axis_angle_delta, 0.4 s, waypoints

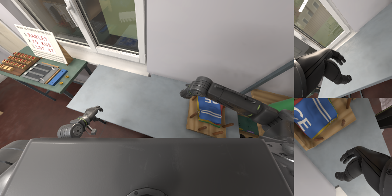R 463 -248 234, 86 -3 -50, -50 5 -86, 34, tips 13 16 105, 20 62 105, 5 63 105, -8 34 55, -18 33 50. L 314 300 161, 20 -3 -98, -97 14 -20, 40, tips 12 -13 104, 20 -66 105, 5 -66 105, -8 -34 55, -18 -33 50. Base. Head 0 62. Camera 116 0 760, 47 0 -88, 0 -100 0

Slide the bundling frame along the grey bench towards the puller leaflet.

right position: 4.4 -7.2 -1.0; rotation: 0.47 -0.01 -0.88 44.0; gripper: 3.4; thumb: 0.0 0.0 0.0; index: 0.0 0.0 0.0; ring: 0.0 0.0 0.0; little: 0.0 0.0 -0.1
left position: 0.0 0.0 0.0; thumb: 0.1 -0.1 0.0; index: 0.0 0.0 0.0; middle: 0.0 -0.1 -0.1; ring: 0.0 0.0 0.0; little: 0.1 0.0 0.0
